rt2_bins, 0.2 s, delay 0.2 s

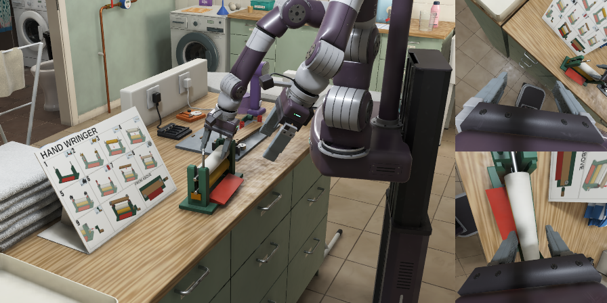R 450 -40 146, 29 -3 -96, 95 -13 29, 58. L 232 378 364, 49 -5 -87, 20 -97 16, 94. Base. Camera 111 1504 836, 17 -90 -40, -98 -19 0

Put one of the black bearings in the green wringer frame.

0 129 121 146 118 125 166 96 128 128 128 128 128 128 0 128 128 128
